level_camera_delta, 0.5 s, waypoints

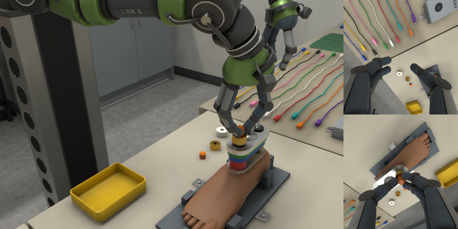R 118 302 518, -5 100 -1, -96 -6 -27, 7, tips 0 -13 144, 12 11 145, -12 10 145. L 261 273 798, 0 100 0, 27 0 -96, 40, tips 0 29 145, 12 -28 147, -12 -28 146. Base. Camera 464, -2 47 88, 100 4 0

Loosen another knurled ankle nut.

R501510499499550501507t500497501i500504502m500504502 L500500500500500500501t500500500i500499499m500499500 B500500500
